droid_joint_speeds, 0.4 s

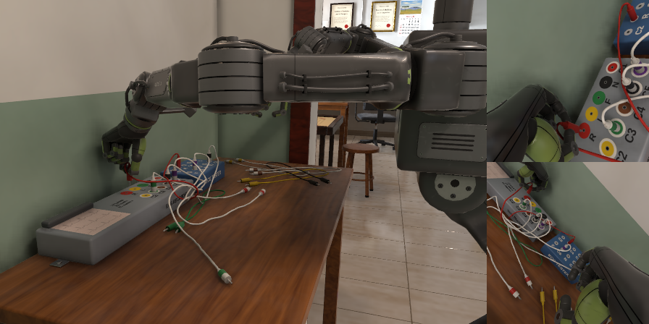R joints 118 55 -104 131 74 -69 66, 418 -152 195, 1 1 -100, 97 26 1, 13, tips 17 27 106, 18 67 108, 6 43 74, -10 40 66, -22 39 59. L joints 90 31 -97 73 74 -46 16, 659 140 91, 12 11 -99, -85 53 -5, 1, tips 17 -34 107, 19 -55 109, 6 -45 63, -10 -43 56, -22 -42 51. Torso joints 337. Base. Camera 133 888 333, 31 -92 -23, -95 -32 1

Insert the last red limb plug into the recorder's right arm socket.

[0.00, 0.00, 0.00, 0.00, 0.00, 0.00, 0.00, 0.86, 0.000, 0.000, 0.000, 0.000, 0.000, 0.000, 0.000, 0.000, 0.000, 0.000, 0.000, 0.000, 0.000, 0.000, 0.000, -0.02, 0.01, 0.01, -0.01, 0.01, 0.04, -0.02, 1.00, 0.000, 0.000, 0.000, 0.000, 0.000, 0.000, 0.000, 0.000, 0.000, 0.000, 0.000, 0.000, 0.000, 0.000, 0.000, 0.000, 0.000, 0.000, 0.000]
